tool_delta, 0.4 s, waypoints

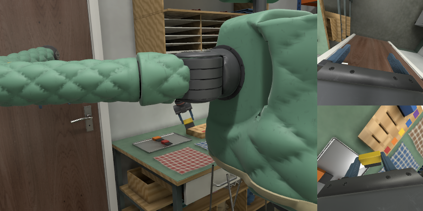R 164 427 1619, 32 93 18, 95 -32 -3, 59. L -467 187 1115, 0 100 0, -83 0 -56, 110. Base. Camera 1346, -1 19 98, 100 6 0

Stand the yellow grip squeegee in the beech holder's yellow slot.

R534550517485533542490 L500500500500500500500 B500500500
